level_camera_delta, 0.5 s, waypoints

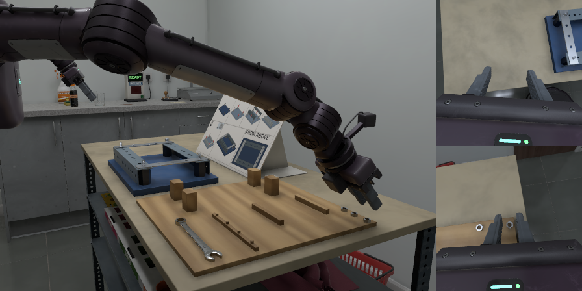R 297 253 672, 60 76 26, 40 0 -92, 24. L -472 91 1343, 55 82 15, 27 0 -96, 60. Base. Camera 309, 0 20 98, 100 1 0

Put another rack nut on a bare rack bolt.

R501530501500499499500 L500500500500500500500 B500500500
